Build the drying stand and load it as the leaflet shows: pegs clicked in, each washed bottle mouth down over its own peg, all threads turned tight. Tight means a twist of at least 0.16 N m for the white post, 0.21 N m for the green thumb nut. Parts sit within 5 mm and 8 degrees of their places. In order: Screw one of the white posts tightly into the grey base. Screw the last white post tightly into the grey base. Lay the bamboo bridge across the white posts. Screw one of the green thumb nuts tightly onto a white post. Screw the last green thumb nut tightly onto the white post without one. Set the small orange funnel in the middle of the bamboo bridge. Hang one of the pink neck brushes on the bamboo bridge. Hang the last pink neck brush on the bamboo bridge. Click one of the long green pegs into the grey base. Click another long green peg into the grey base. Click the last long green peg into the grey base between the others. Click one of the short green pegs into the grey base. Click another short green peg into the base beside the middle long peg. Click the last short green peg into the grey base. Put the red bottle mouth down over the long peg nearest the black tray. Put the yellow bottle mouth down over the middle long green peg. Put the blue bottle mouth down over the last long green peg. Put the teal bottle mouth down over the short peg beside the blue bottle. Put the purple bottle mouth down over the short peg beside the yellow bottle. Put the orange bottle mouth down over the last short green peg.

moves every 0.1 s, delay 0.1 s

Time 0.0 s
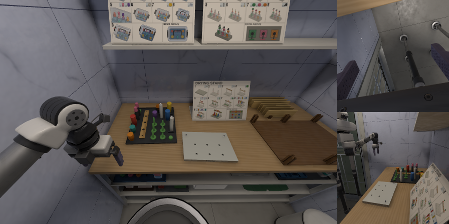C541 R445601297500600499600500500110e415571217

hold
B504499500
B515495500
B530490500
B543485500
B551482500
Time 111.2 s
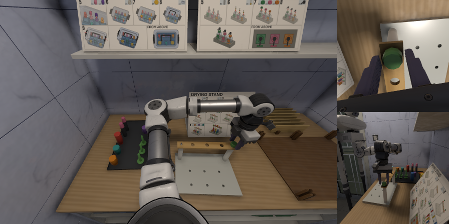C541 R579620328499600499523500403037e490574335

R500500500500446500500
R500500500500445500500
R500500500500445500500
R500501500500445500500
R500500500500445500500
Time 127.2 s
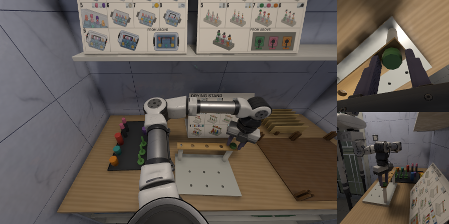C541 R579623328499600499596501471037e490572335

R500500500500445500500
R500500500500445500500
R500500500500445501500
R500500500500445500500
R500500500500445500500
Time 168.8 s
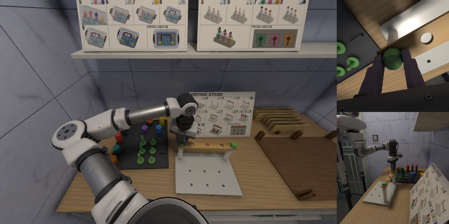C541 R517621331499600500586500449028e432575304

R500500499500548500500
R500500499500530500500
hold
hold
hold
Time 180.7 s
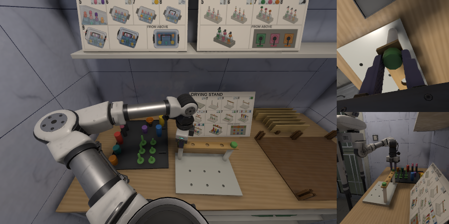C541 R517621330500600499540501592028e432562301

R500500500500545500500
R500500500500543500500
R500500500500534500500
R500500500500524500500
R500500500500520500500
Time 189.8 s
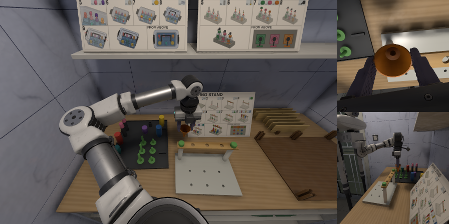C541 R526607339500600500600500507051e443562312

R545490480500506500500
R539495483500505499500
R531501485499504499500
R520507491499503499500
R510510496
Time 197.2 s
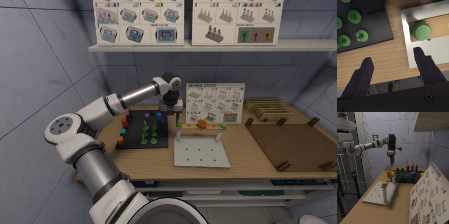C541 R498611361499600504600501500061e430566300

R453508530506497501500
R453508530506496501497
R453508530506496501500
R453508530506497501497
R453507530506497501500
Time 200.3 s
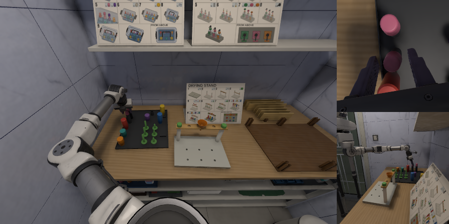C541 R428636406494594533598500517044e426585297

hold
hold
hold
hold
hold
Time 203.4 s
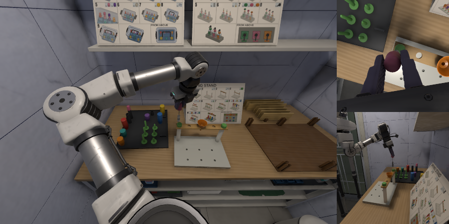C541 R519587359484595527587500549024e446545308

R548491479499496499500
R548492481500495499500
R549494484500495500500
R551496489499495500500
R552500494500496500500e549502522
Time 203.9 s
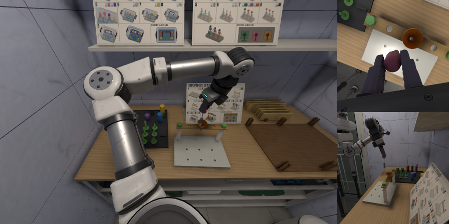C541 R546583349481595525582501557024e469537318

R550506503500497499500e548515525
R546514511500497499500e545516521
R537520513500498500500
R527522510501499500500
R515520506
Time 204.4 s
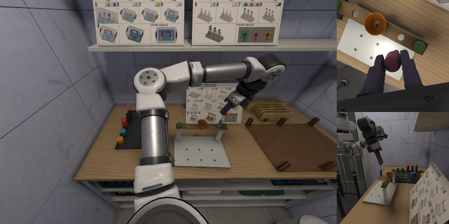C541 R568591353480595524579502561024e491544327

R506516503
R501509502
hold
hold
hold
R494500507
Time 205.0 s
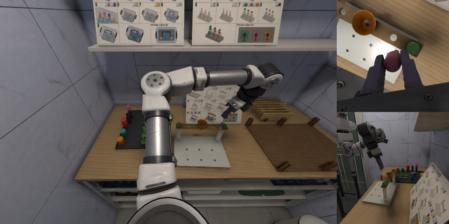C541 R570595354480595524579501561024e492546328

R488500515501500501500
R487500516
R490500513501500501500
R494500507
R498500503
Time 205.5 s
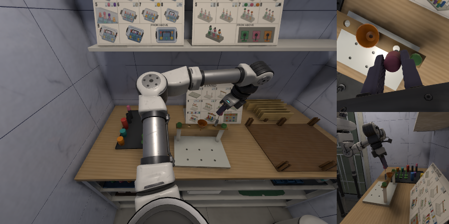C541 R565596360479595525579501561024e489546328

hold
R500500500
hold
R500502500
R500505500
R500506500
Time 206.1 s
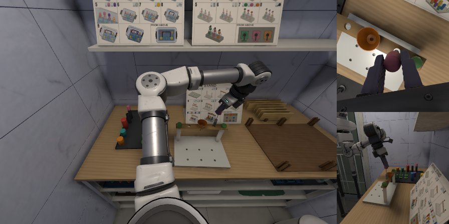C541 R565596361479594525579501561024e488546328

R500506500
R500506500
R500505500
R500505500
R500505500
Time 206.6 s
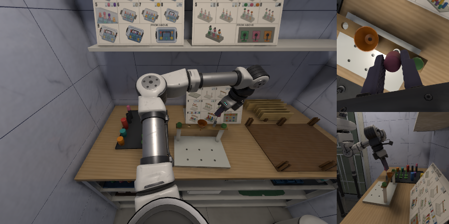C541 R565599361479594525579501561024e488548328

R500505500
R500504500
hold
R500501500
hold
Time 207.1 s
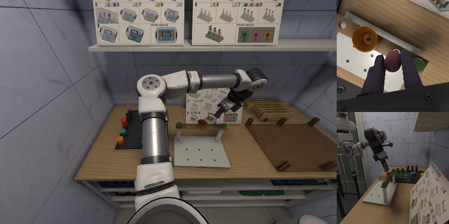C541 R565601361479594525579501561024e488548329

hold
R500508500
R500517500
R500523500
R500525500
R500526499
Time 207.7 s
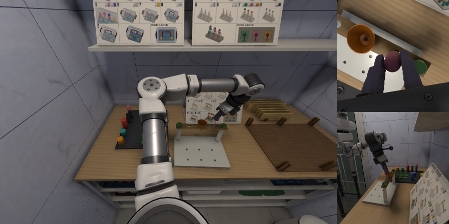C541 R564609361479594525579501561024e488552330

R500524500
R500520500
R500514500
R500508500
hold
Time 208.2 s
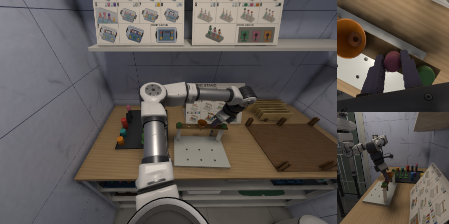C541 R564620361479594525579501561024e488557331

hold
hold
R500499500500500500516
hold
hold
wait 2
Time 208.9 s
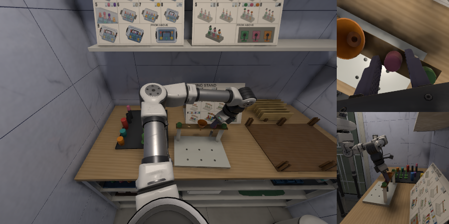C541 R565620361479594525579501561040e488557331

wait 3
R499489500
R497476501
R488465505501501500500
R476463510501502500500
R463474515501504500500
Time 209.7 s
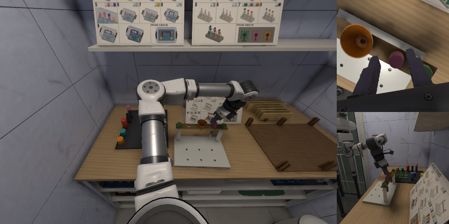C541 R561609362480594526580500560040e483550328

R454488519501505501500
R449499522501505501500
R449504522502505500500e458508486
R449506521502505500500
R449506521501505501500
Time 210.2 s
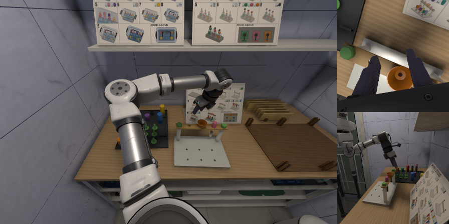C541 R535605373482594530585499553040e460551321

R448506522501505501500
R449506522502505500500
R449506521502505500500
R449506521502505501503
R449506522502505501500
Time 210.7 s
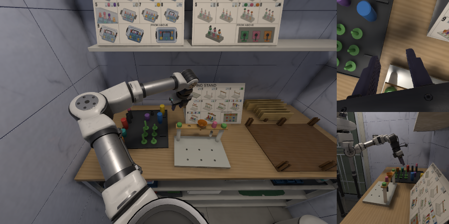C541 R507608385485593534590498544040e442556310

R449505521502505501500
R448505521502505501500
R449506521502505501500e482514485
R449506521502505501500
R449506522502505501500
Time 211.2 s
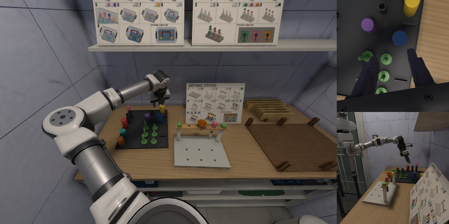C541 R480611397488591539594498535043e432562301

R448505521502505501500
R449505521502505501500
R449506521502505501500
R449506521503505502500
R449506521503505502500
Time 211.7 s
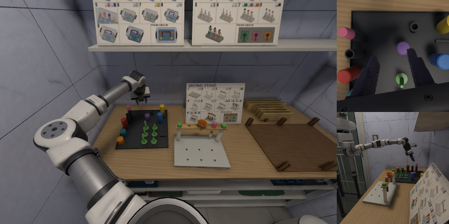C541 R451615409490590543597498525043e428568298

R451507521502504501500
R458510518502504501500
R466513515502503501500
R479515509501502501500
R491514505
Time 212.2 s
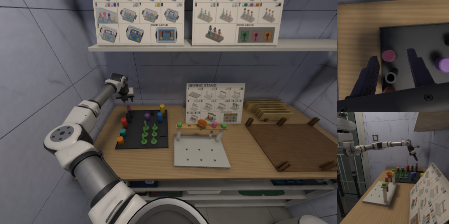C541 R429620418492588546598499518043e430575301

R498508502
hold
hold
hold
R500508500
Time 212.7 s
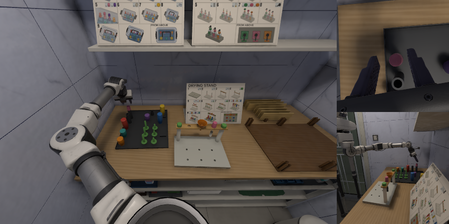C541 R427623419492588546598500517043e430576301

R500517500
R500522500
R500523500
R501519500
R500513500
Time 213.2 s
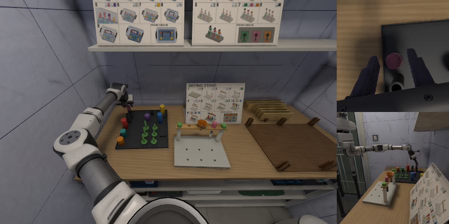C541 R428634419492588546598500518043e429581301

R500507500
hold
hold
R500500500500500500473
hold
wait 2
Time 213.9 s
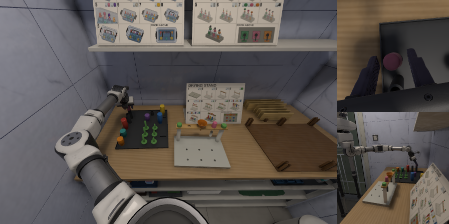C541 R428636419492588546598500518033e429582301

hold
hold
hold
hold
R500489500500500500492
R500476500
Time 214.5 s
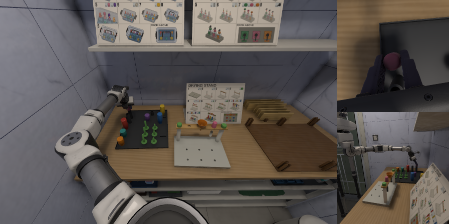C541 R428634419492588546598500518024e429581301

R500462500
R501453499e502481501
R504451496
R509457491
R522471480500501500500
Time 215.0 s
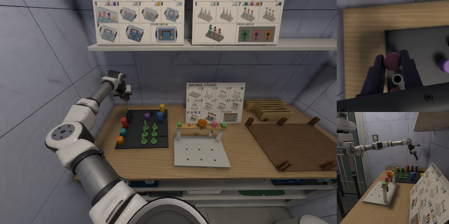C541 R429610417492588547598500517024e429569300

R533487469500502500500
R538494464499503499500
R540495464499503499500
R540495464499503500500
R540495463498503500500
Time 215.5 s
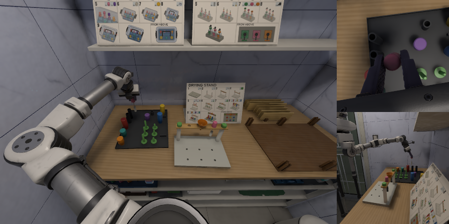C541 R449605399494588547599500513024e422563287

R540495463498503499500
R540495463
R540495463499502500500
R540495463499503500500
R540495464499503499500e498494493
